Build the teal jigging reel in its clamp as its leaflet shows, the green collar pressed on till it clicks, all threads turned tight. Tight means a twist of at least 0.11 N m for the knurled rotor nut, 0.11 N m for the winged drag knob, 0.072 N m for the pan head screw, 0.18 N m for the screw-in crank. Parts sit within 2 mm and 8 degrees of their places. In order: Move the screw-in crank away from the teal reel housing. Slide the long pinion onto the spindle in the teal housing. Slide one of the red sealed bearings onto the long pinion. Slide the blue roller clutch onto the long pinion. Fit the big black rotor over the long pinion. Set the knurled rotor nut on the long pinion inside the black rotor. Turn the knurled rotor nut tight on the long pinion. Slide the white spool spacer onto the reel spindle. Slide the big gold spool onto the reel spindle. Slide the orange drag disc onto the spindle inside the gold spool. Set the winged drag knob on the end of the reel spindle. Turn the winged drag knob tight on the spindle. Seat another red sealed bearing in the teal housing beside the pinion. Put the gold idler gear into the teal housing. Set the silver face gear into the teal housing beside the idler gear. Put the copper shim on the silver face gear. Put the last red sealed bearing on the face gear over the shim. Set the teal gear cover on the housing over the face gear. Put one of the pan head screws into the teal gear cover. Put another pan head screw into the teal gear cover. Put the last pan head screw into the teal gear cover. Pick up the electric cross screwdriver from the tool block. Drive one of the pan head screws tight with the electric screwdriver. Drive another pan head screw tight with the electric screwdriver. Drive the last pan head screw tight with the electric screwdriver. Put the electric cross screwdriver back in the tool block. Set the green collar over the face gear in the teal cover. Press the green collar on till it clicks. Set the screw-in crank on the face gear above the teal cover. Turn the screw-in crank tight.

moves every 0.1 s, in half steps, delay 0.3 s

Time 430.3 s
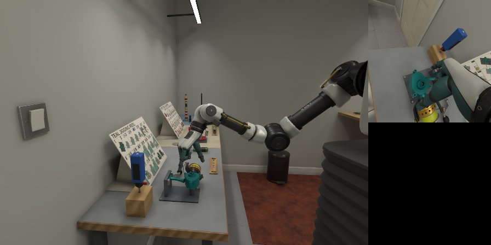C512 R501590460510600498417507445070t515489623i515604624m507544574r490540566l479539559e590565466

R501508469502542506500i500487500
R501508469504542505500t500504498i500487500
R501508472504542505500t500510499i500488500
R501510472505542506500t500512500i500488500
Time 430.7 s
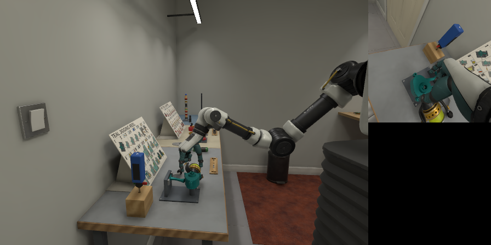C512 R501593455506600497406505467045t515504625i515583625m507544574r490540566l479539559e594570459

R501510472505542506500t500512500i500496500
R500508470504542505500t500511500i500495500
R501510472504538505500t500510500
R503506480504526502500t500499500i500499500
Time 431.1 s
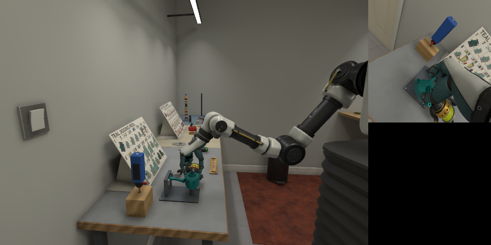C512 R500595450502600498400502495026t515516624i516569625m507544574r490540566l479539559e598574448

Rt500503500i500493499m500500499r500500499l500500499
Rt500504500i500499500m500500501r500501500l501500500
Rt500505500r500501500
Rt500501500i500501500r500500501l500500501
